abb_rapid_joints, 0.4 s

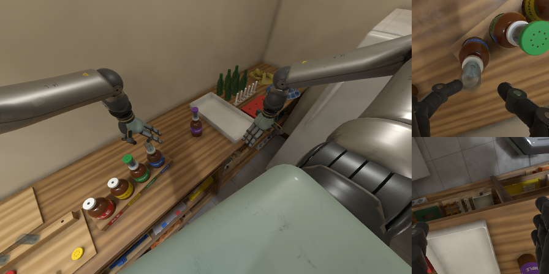R joints -13 110 -14 117 -57 5 29, 360 -504 1097, 0 -1 -100, 0 100 -1, 126, tips 0 -75 145, 23 74 147, 0 74 147, -23 74 147. L joints 102 3 -116 69 -70 20 48, 606 12 1129, 1 0 -100, 33 94 0, 43, tips 0 31 145, 23 -87 141, 0 -30 147, -23 -86 141. Torso joints 941. Base. Camera 119 -43 1661, 52 -32 -79, -52 -85 0
T_ROB_R: MoveAbsJ [-13.2,110.3,-13.8,117.3,-57.0,4.9,28.9], vmax, fine, tool0;
T_ROB_R: g_MoveTo 126.1;
T_ROB_R: Set_thumb [0.0,-75.3,145.1];
T_ROB_R: Set_index [23.0,73.6,146.7];
T_ROB_R: Set_middle [0.0,73.6,146.7];
T_ROB_R: Set_ring [-23.0,73.6,146.7];
T_ROB_L: MoveAbsJ [102.0,2.5,-116.2,68.6,-69.7,19.8,47.9], vmax, fine, tool0;
T_ROB_L: g_MoveTo 42.8;
T_ROB_L: Set_thumb [0.0,30.8,144.8];
T_ROB_L: Set_index [23.0,-87.1,140.8];
T_ROB_L: Set_middle [0.0,-29.7,146.8];
T_ROB_L: Set_ring [-23.0,-86.3,140.8];
Set_torso [941.4];
Set_base [0.0,0.0,0.0];

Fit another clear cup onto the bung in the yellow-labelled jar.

T_ROB_R: MoveAbsJ [-13.1,110.3,-13.9,117.3,-57.0,5.0,28.9], vmax, fine, tool0;
T_ROB_L: MoveAbsJ [106.6,16.3,-117.2,82.9,-69.3,18.1,47.2], vmax, fine, tool0;
T_ROB_L: g_MoveTo 47.7;
T_ROB_L: Set_thumb [0.0,34.0,144.8];
T_ROB_L: Set_index [23.0,-101.3,130.5];
T_ROB_L: Set_middle [0.0,-32.6,146.7];
T_ROB_L: Set_ring [-23.0,-102.0,130.2];
Set_base [0.0,-0.1,0.0];
